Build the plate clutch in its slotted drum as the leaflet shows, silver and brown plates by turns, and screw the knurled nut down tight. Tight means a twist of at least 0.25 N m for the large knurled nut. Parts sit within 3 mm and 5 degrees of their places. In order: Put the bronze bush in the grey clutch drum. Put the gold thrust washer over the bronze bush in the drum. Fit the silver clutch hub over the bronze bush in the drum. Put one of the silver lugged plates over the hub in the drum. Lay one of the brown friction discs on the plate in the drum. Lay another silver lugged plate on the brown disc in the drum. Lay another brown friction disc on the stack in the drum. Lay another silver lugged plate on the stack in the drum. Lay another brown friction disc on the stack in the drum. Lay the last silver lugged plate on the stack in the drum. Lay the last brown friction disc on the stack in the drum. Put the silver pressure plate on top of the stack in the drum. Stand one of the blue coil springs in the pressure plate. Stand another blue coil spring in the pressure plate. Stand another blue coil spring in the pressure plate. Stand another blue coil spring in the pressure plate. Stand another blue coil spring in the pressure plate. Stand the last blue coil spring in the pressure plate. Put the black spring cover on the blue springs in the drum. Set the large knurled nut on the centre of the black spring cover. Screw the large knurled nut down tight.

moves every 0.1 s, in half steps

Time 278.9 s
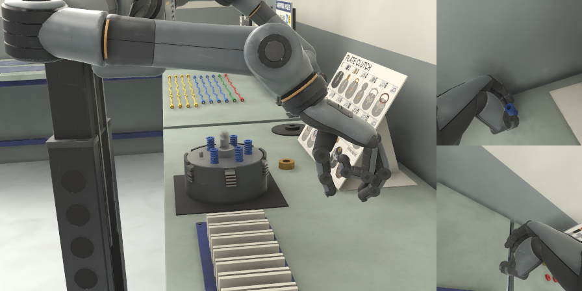C517 R540569429500600500598500479029t517524624i526570625m506570625r487540567e430512455 L594612679507598481406500466025t517475624i525433625m506432624r487460567e505504692

L500500500t500496500i500504500m500505500
Lt500496500i500504500m500505500
Lt500496500i500504500m500505500
Lt500495500i500504500m500505500
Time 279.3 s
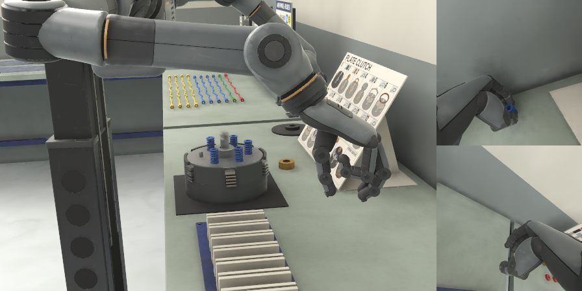C517 R540569429500600500598500479029t517524624i526570625m506570625r487540567e430512455 L595612679507598481406500466016t517470624i525438624m506438624r487460567e505504692

Lt499500500i500500501m500502500
Lt500493498i500502499m500502499r500500499
Lt501486495i500506497m500505497r500500497
Lt502481494i499508497m500508496
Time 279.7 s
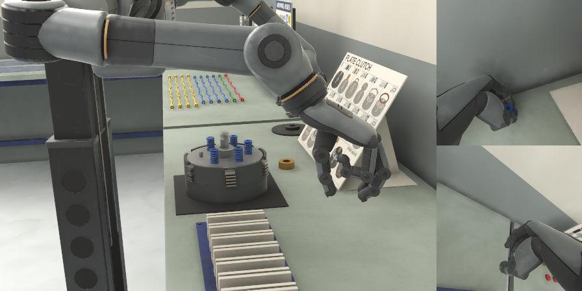C517 R540569429500600500598500479029t517524624i526570625m506570625r487540567e430512455 L594612679507598481406500466011t517467623i525439624m506439624r487460565e505504692

Lt502483494r500500497
Lt502484495i499508498m500509496r500500497
Lr500500497
Lr500500497
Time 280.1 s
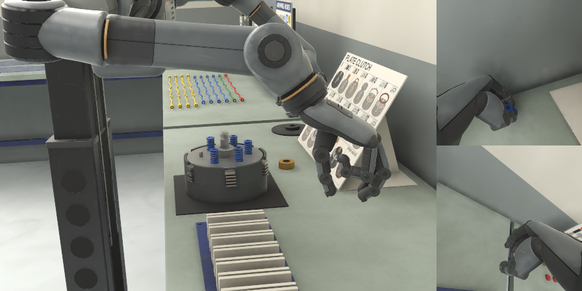C517 R540569429500600500598500479029t517524624i526570625m506570625r487540567e430512455 L595612679507598481406500466011t517467623i525440624m506439624r487460561e505504692

L500496500
L500474500r500499497e496480505
L498448499497498501500e488460508
L493422497497488501500e482444511
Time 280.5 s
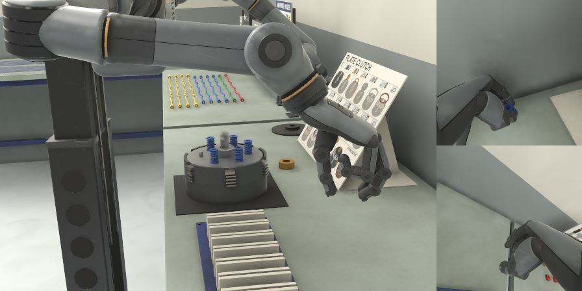C517 R540569429500600500598500479029t517524624i526570625m506570625r487540567e430511455 L594605679507598480407499464011t517467623i525440624m506439624r487459558e504500693

L484408491497478503500r500499499e466440517
L475400482496472505500e457436518
L460406473495470506500
L447416463495468506500
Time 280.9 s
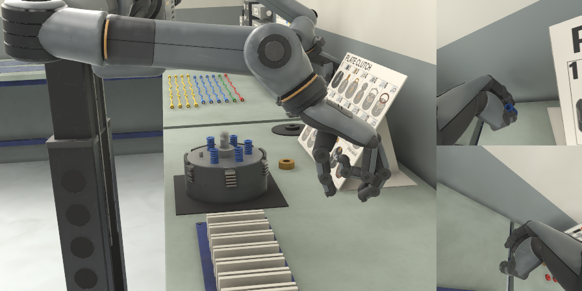C517 R540569429500600500598500479029t517524624i526570625m506570625r487540567e430512455 L589586676509597478415497448011t517467623i525440624m506439624r487458557e495487696

L437428454495466506500
L430442446495466506500
L425454442495466506500
L425464438497464507500
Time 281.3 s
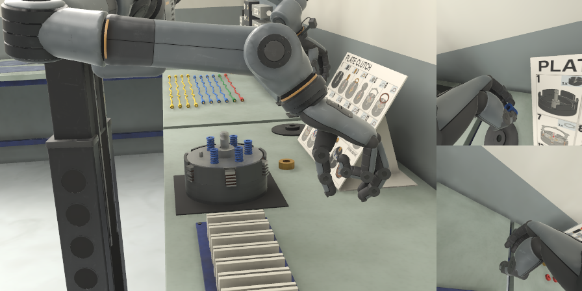C517 R540569429500600500598500479029t517524624i526570625m506570625r487540567e430512455 L574573665511597477431491428011t517467623i525440624m506439624r487458557e485481699

L424474435498464510500
L427482434498464510500
L429488433499464508500
L430492431499464508500e543486478
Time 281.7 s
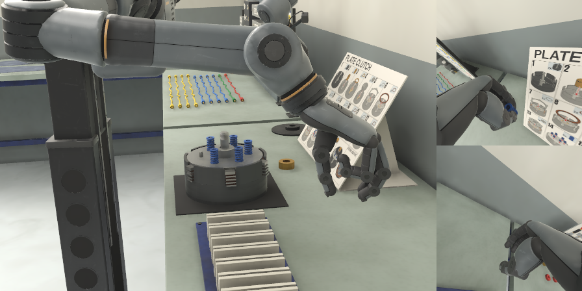C517 R540569429500600500598500479029t517524624i526570625m506570625r487540567e430512455 L556568649513597479456486411011t517467623i525440624m506439624r487458557e487479698

L433494430500464509500
L435496429500464509500
L436500427501462507500
L438504428503462508500
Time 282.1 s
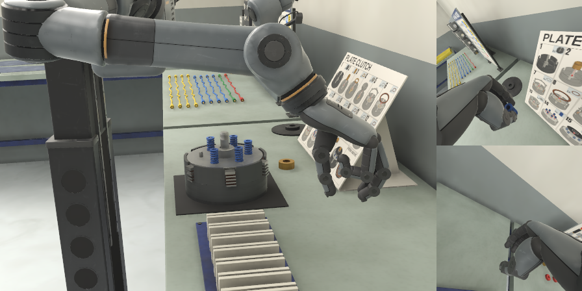C517 R540569429500600500598500479029t517524624i526570625m506570625r487540567e430512455 L542568634514598483483485403011t517467623i525440624m506439624r487458557e500477691

L438506428503464508500e578500434
L441506427504464506500e576498429
L442506425504464506500e572508423
L442508425504464506500e567518420
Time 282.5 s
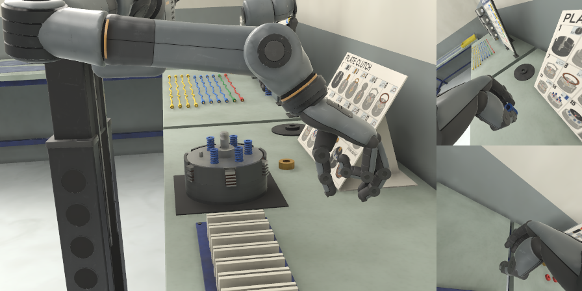C517 R540569429500600500598500479029t517524624i526570625m506570625r487540567e430512455 L529569618513598489510488401011t517467623i525440624m506439624r487458557e516478675

L443510426505464504500e560526415
L444510424505464504500
L443510422505464504500
L443510422505464502500
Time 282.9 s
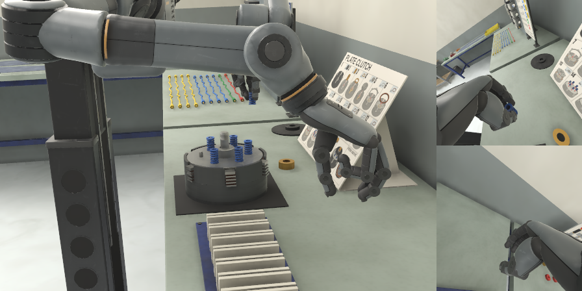C517 R540569429500600500598500479029t517524624i526570625m506570625r487540567e430512455 L517571602513599497537492407011t517467623i525440624m506439624r487458557e528484657

L444510420505464502500
L443512417505464502500
L442512415504464500500
L443510413504464500500
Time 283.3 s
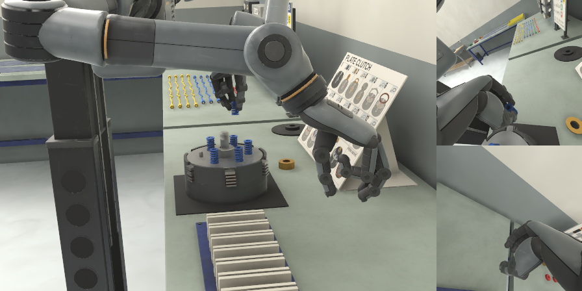C517 R540569429500600500598500479029t517524624i526570625m506570625r487540567e430512455 L505573585513599506560497420011t517467623i525440624m506439624r487458557e533492638

L442510410504464500500
L443510408504464500500e495530414
L443514408505464498500t503484495m500510496r500499499
L444522409505468498500
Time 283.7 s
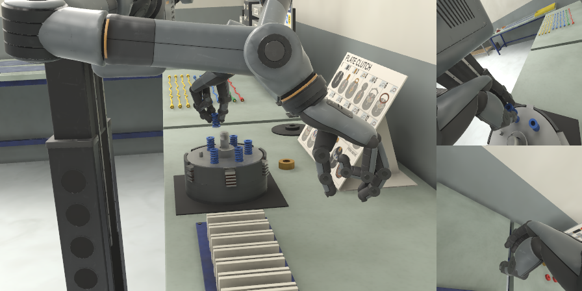C517 R540569429500600500598500479029t517524624i526570625m506570625r487540567e430512455 L492576566511598515579500439011t517467623i525440624m506439624r486457557e532499618

L448532415503470499500e478552427
L465540441501476498500e482548452
L482540468501484498500e487536475
L492526488500492500500
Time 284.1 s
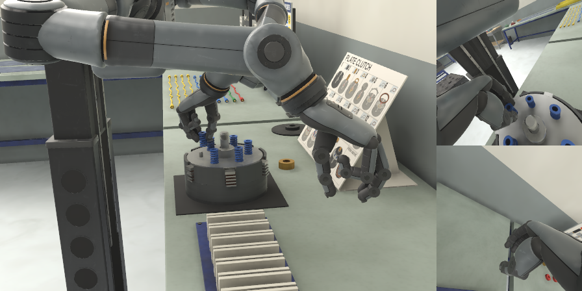C517 R540569429500600500598500479029t517524624i526570625m506570625r487540567e430512455 L486584555510598519587501452011t518467623i525440624m506440624r486457556e528509607

hold
hold
L500500500
L500500500498500499500
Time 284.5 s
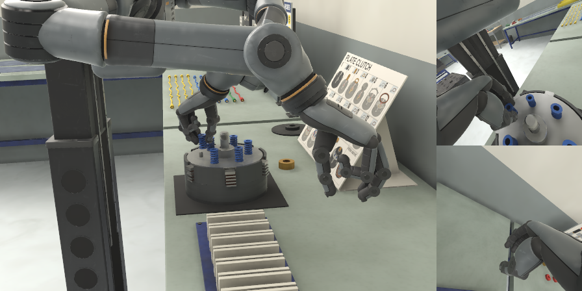C517 R540569429500600500598500479029t517524624i526570625m506570625r487540567e430512455 L485584555510598518588500452011t518467623i525440624m506440624r486457556e528510606

hold
hold
L497500501498500504500
L496504500499500508500
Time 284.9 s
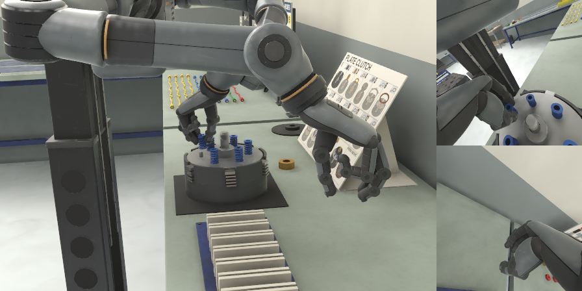C517 R540569429500600500598500479029t517524624i526570625m506570625r487540567e430512455 L485584555508598517588501452011t518467623i525440624m506440624r486457556e528510607

L496506500499500508500
L496508500499500506500
L497508501
L497510501
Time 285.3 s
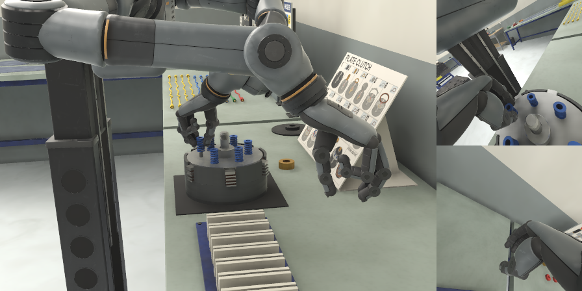C517 R540569429500600500598500479029t517524624i526570625m506570625r487540567e430512455 L484586555504598517588504452011t518467623i525440624m506440624r486457556e528512608

L500510500
L500510500
L499510502
L499510502
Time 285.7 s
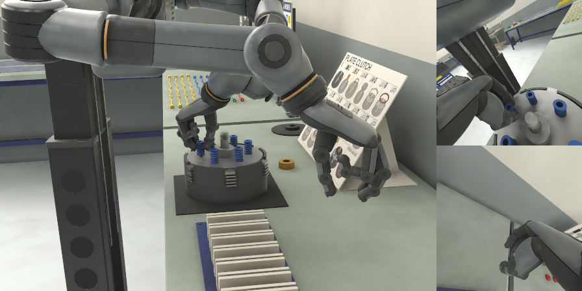C517 R540569429500600500598500479029t517524624i526570625m506570625r487540567e430512455 L484589555504598517588504452011t518467623i525440624m506440624r486457556e527513607

L500510500
L500510500
L500508500t501484494m500510495
hold
hold
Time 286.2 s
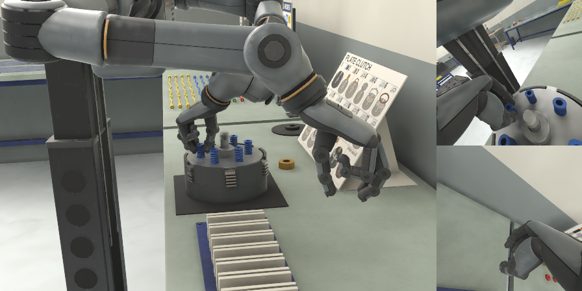C517 R540569429500600500598500479029t517524624i526570625m506570625r487540567e430512455 L484590555504598517588504452010t518467623i525440624m506440624r486457556e527514607

L500500500
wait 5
Lt500492498i500503499m500505498
Lt501500500i500501500m500501500
Lt500501500i500499500m500499500
Lt500501500i500498500m500499500
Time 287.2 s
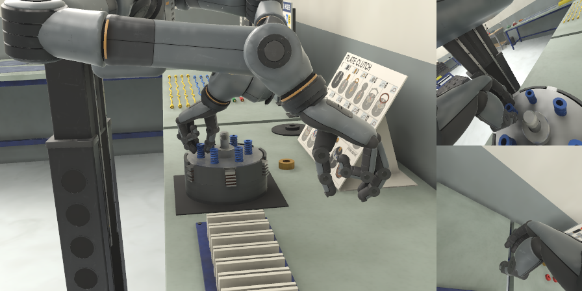C517 R540569429500600500598500479029t517524624i526570625m506570625r487540567e430512455 L484590555504598517588504452014t518469623i525438625m506438624r486457556e527514607

Lt500501500i500498500m500498500
Lt500502500i500497500m500497500
Lt500507500i501493500m500492500r500501504
Lm500494500r500503506
Lt499504500r500503507
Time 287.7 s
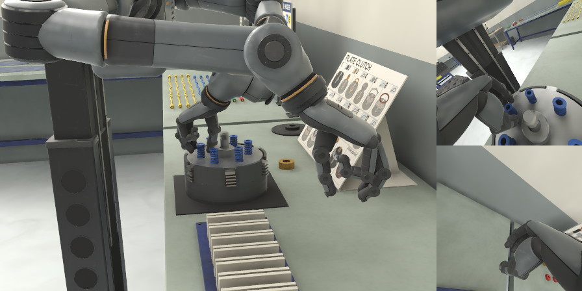C517 R540569429500600500598500479029t517524624i526570625m506570625r487540567e430512455 L484590555504598517588504452028t517475623i525431625m506431624r487459561e527514607

Lr500501505
L500488500r500500504
L500468500
L502456501r500500502
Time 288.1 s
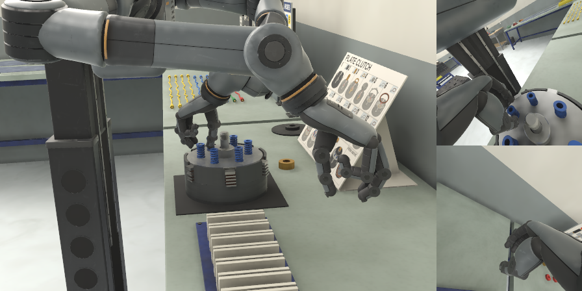C517 R540569429500600500598500479029t517524624i526570625m506570625r487540567e430512455 L484586554505598517588504452029t517476623i526431625m506431624r487460566e528512607

L501456503
L500466500
L500484500
hold
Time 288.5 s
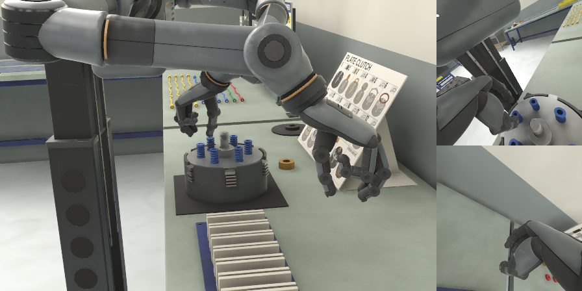C517 R540569429500600500598500479029t517524624i526570625m506570625r487540567e430512455 L484580555505598517588504452029t517476623i526431625m506431624r487460567e529509609

hold
Lt500501501i500498501
Lt500509502i501489502m500507496
Lt500521502i502477502m500521478
Lt500530499i503471499m500523463
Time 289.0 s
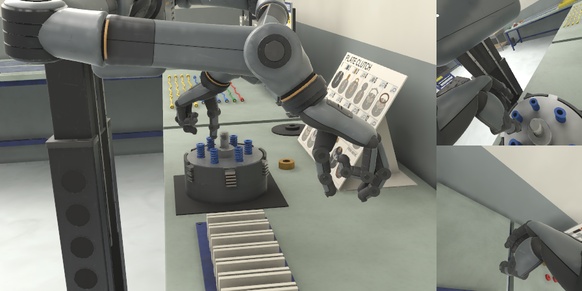C517 R540569429500600500598500479029t517524624i526570625m506570625r487540567e430512455 L484580555504598517588504452045t516491626i527412627m506448609r487460567e529509608

Lt500527496i502477496m500514463
Lm500503477
Lm500502491
Lm500501494
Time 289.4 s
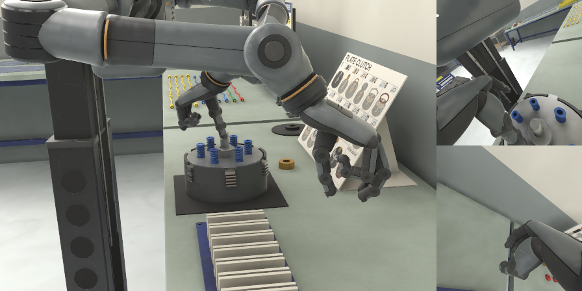C517 R540569429500600500598500479029t517524624i526570625m506570625r487540567e430512455 L484580555504598517588504452068t516512622i529399625m506456578r487460567e529509608

hold
hold
hold
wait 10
L517480512498498499500t501489502i500502500
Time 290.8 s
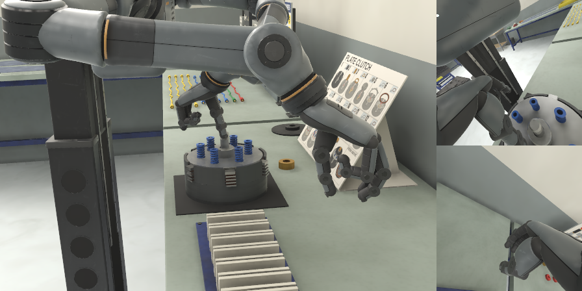C517 R540569429500600500598500479029t517524624i526570625m506570625r487540567e430512455 L485580555504598517588504452068t516512622i529399625m506456575r487460567e529509608

L537462525495494498500t500484501i499507500
L555466549493492497500t500483496i499509499
L566480572493492497500t500486490i499507499
L564490586491490496500t500494493i499508492
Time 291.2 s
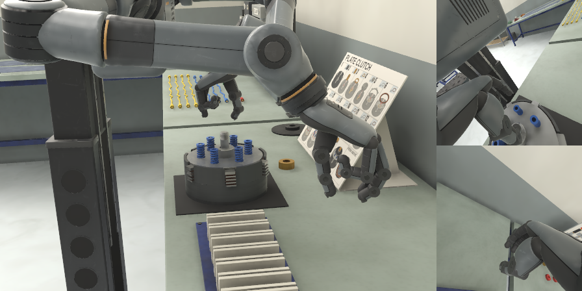C517 R540569429500600500598500479029t517524624i526570625m506570625r487540567e430512455 L497573567506599511591499457041t517491616i527410625m506456575r487460567e533503624

L557498594492488494500t500497494i500505494
L548506598492488494500i500504493
L543508600491488496500t500499500i500500499
L540510601492488499500t500494500i499505500m500500499r500500499
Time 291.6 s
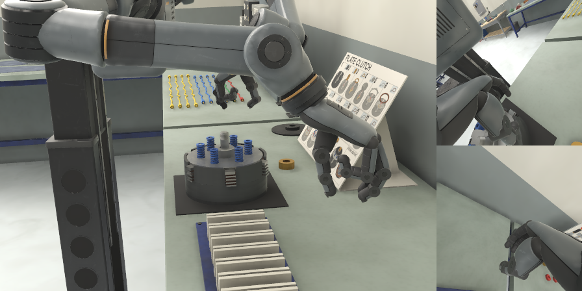C517 R540569429500600500598500479029t517524624i526570625m506570625r487540567e430512455 L507574585509599505594493465036t517489613i527416618m506456575r487460567e531499652

L539514603492488499500t500499500i500501500m500500501r500499500
L537516602492486499500t501495499i500506499m500500499r500500499
L535516602494486499500t501492499i500509498m500500497r500500497
L535518602496486500500t501489498i499512497
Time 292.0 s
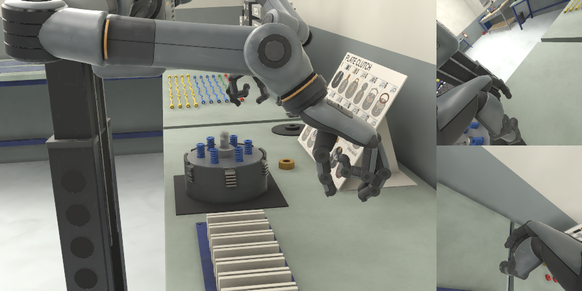C517 R540569429500600500598500479029t517524624i526570625m506570625r487540567e430512455 L517578610510599499597490477024t518481613i526425617m506456573r487460564e520496676

L534518601497486501500t500493498i499507498m500500497r500500497
L536520600497486503500t500498499i500502499m500500497r500500497
L538522601497484503500t499513501i501488499m500500504r500500504
L539526599498484504500t499513502
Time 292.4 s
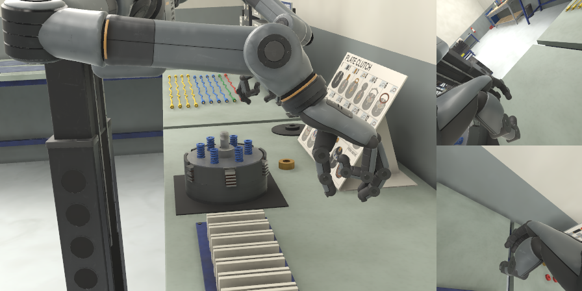C517 R540569429500600500598500479029t517524624i526570625m506570625r487540567e430512455 L525583632508600496599491489027t517483612i527423615m506457573r487460565e506495691

L542526598500486504500m500500504r500500504e464496526
L544528597502486505500e478498514
L546530593501486507500
L549532590501486507500
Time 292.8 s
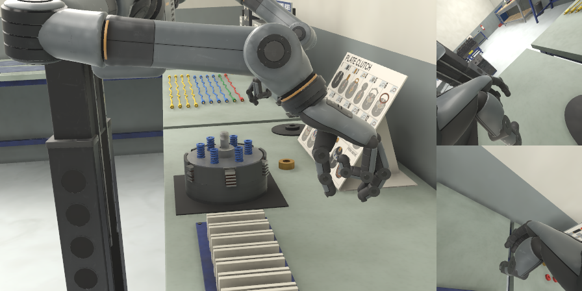C517 R540569429500600500598500479029t517524624i526570625m506570625r487540567e430512455 L533588650504600497600496498036t517490613i527418614m506456575r487460567e500496695

L552536589502486505500
L554540586504486506500
L557542583504488506500
L559548577505488504500
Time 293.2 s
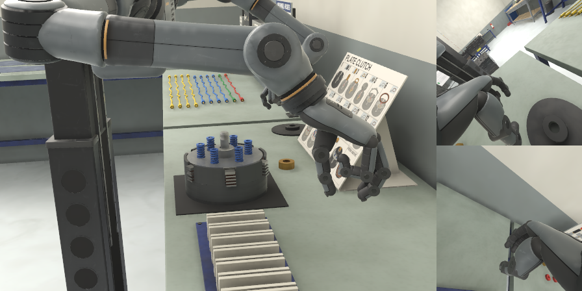C517 R540569429500600500598500479029t517524624i526570625m506570625r487540567e430512455 L546598672498600498600502510036t517489613i527418614m506456575r487460567e504502693

L558552570503490503500
L547550552502494501500
L532544532
L516528514
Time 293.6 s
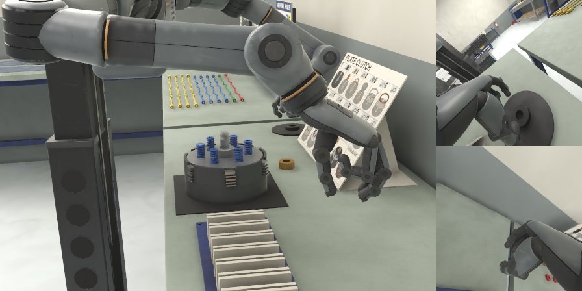C517 R540569429500600500598500479029t517524624i526570625m506570625r487540567e430512455 L555608682496600499599504514036t517490613i527418614m506456575r487460567e511513686

hold
hold
hold
hold
hold
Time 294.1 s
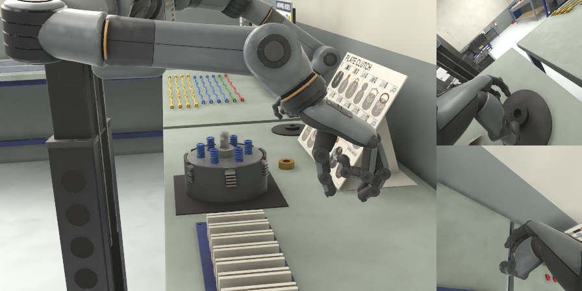C517 R540569429500600500598500479029t517524624i526570625m506570625r487540567e430512455 L555608682497600499599503514036t517490613i527418614m506456575r487460567e511514686

hold
hold
L503518497
L504536495501502498500
L503540497
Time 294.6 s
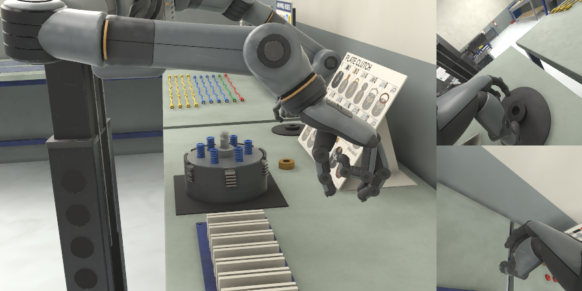C517 R540569429500600500598500479029t517524624i526570625m506570625r487540567e430512455 L556612681498600499599502513036t517490613i527418614m506456575r487460567e512516684

L503532499
L500516500
L498504499
hold
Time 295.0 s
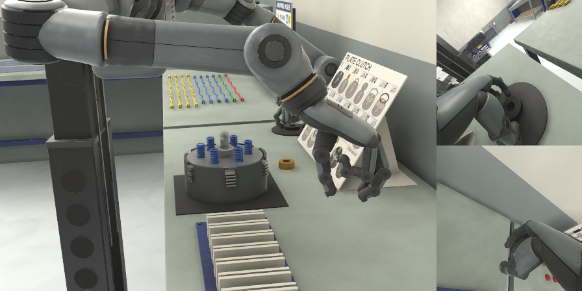C517 R540569429500600500598500479029t517524624i526570625m506570625r487540567e430512455 L556616681498600500599502513036t517490613i527418614m506456575r487460567e513519682

hold
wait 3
L500504500
L500506500
hold
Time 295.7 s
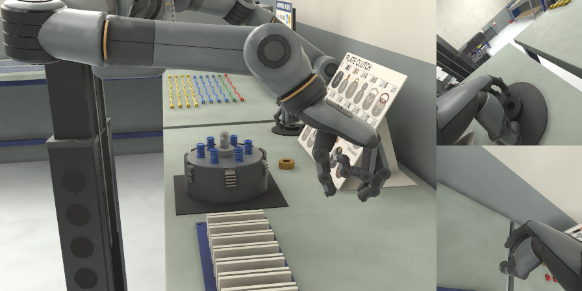C517 R540569429500600500598500479029t517524624i526570625m506570625r487540567e430512455 L556616681498600500599502513036t517489613i527418614m506456575r487460567e513519682

L499508502
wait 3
Lt501500501
hold
hold
Lt500494496i499506495
L497508501t500489495i499511494
Lt500489496i499511496
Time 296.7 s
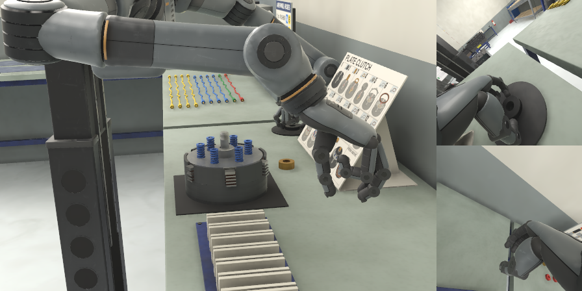C517 R540569429500600500598500479029t517524624i526570625m506570625r487540567e430512455 L556617681498600500599502513027t517484609i527423610m506456575r487460567e513520682

L500502500t500494498i500498500
L500502500t501491498i499505499m500500498r500500499
L500506500t502483495i499514495m500500497r500500497
L500508500t503478493i499521492m500500497
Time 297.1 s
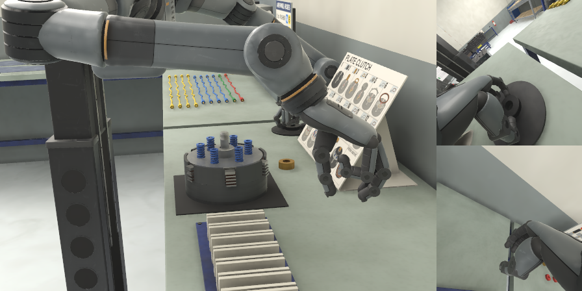C517 R540569429500600500598500479029t517524624i526570625m506570625r487540567e430512455 L556618681498600500599502513025t517481608i527423610m506456574r487460566e513521682

L498510499m500500497r500500497
Lt503478493i498521491m500500497r500500497
L498508499m500500497r500500497
Lm500500497r500500497
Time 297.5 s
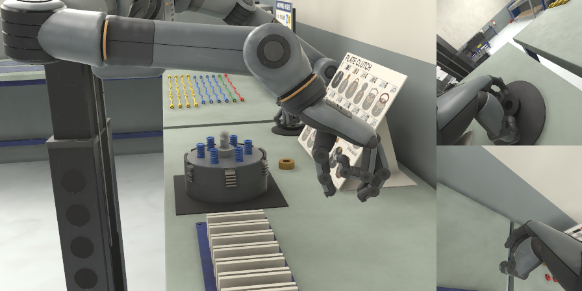C517 R540569429500600500598500479029t517524624i526570625m506570625r487540567e430512455 L556618681499600500599501513024t516481607i527424609m506456569r487460562e513521682

hold
Lm500500497r500499497
hold
Lm500500497r500499498
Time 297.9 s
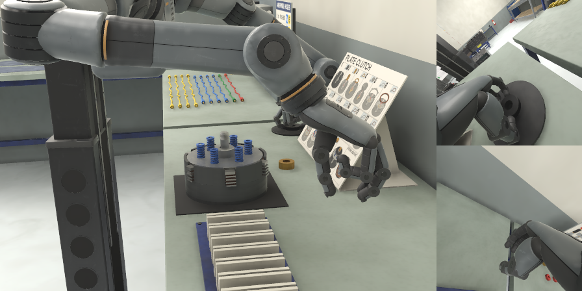C517 R540569429500600500598500479029t517524624i526570625m506570625r487540567e430512455 L556618681499600500599501513024t516481607i527424609m506456566r487459558e513521682

L500500500500500500500
L498498499
L498494499497500501500m500499499r500499499
L499490497
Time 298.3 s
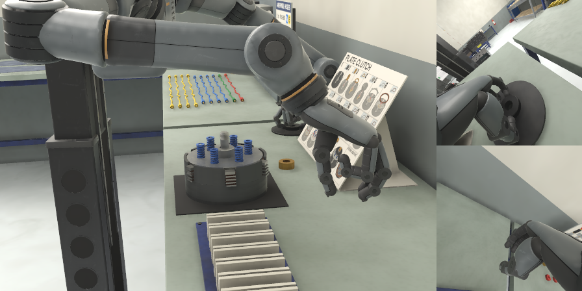C517 R540569429500600500598500479029t517524624i526570625m506570625r487540567e430512455 L556618681499600499599501513024t516481608i527424609m506456564r487458557e513520682

L499482497
L500474500
L494458495
L482442485
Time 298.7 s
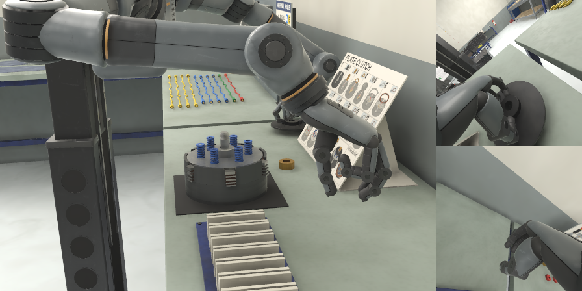C517 R540569429500600500598500479029t517524624i526570625m506570625r487540567e430512455 L555612680499600499599502513024t515481608i527424609m506455563r486458556e512517685

L465428471
L444430453500498500500
L434440437t505477492
L432448428500498500500
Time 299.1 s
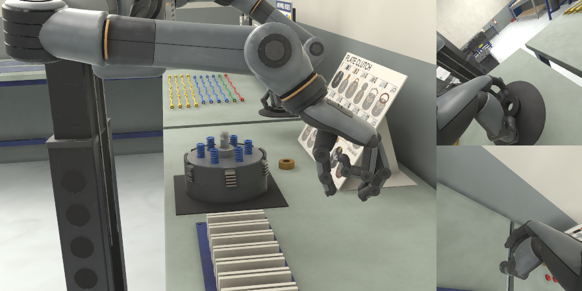C517 R540569429500600500598500479029t517524624i526570625m506570625r487540567e430512455 L543599670500600499599500514024t515480608i527424609m506455563r486458556e503504693

L436452423
L440456420500498500500
L444458415
L450458412497498501500
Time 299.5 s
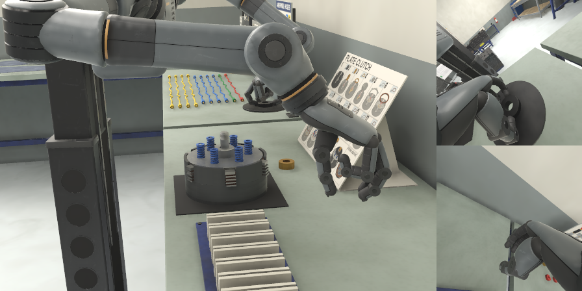C517 R540569429500600500598500479029t517524624i526570625m506570625r487540567e430512455 L532591655500600500599500515024t515480608i527424609m506455563r486458556e498498697

L459458407e510488492
L465460403e522488486
L473462400
L478462398
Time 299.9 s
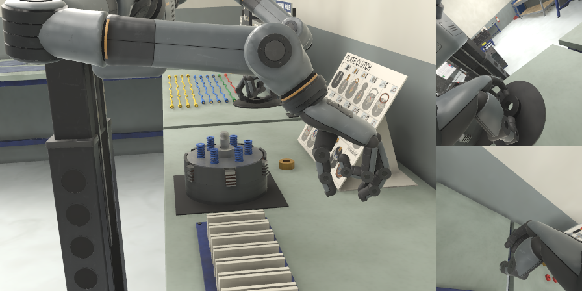C517 R540569429500600500598500479029t517524624i526570625m506570625r487540567e430512455 L524583634500600499599500515024t515480608i527424609m506455563r486458556e502497694

L482464398
L484468399t506477492
L484470399
L482472398
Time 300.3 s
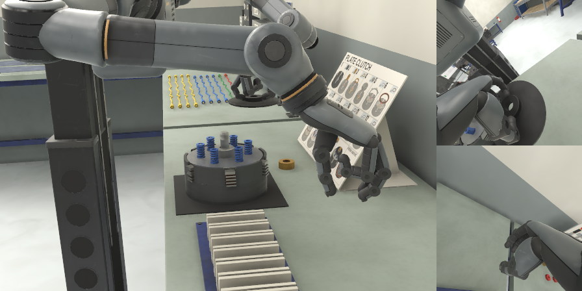C517 R540569429500600500598500479029t517524624i526570625m506570625r487540567e430512455 L520576609500600499599500515024t517481608i527424609m506455563r486458556e512499685

L481474397499500502500e554504439
Re500504500 L478476398e554504430
Re500504500 L474480398e549508426
Re500502500 L468486400497502501500e543512423
